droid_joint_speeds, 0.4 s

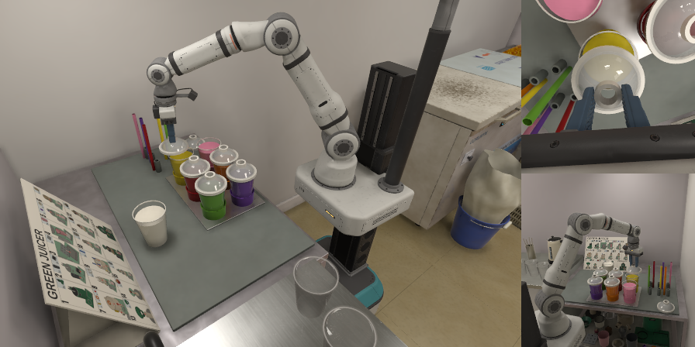R joints 33 27 86 0 66 -15, 544 -311 207, 1 0 -100, 31 95 0, 31. Torso joints 482. Base. Camera 803 656 757, -43 -68 -59, -84 54 1

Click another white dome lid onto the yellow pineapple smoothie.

[0.01, -0.09, 0.16, 0.00, -0.07, -0.01, 0.74, 0.000, 0.000, 0.000, 0.000]
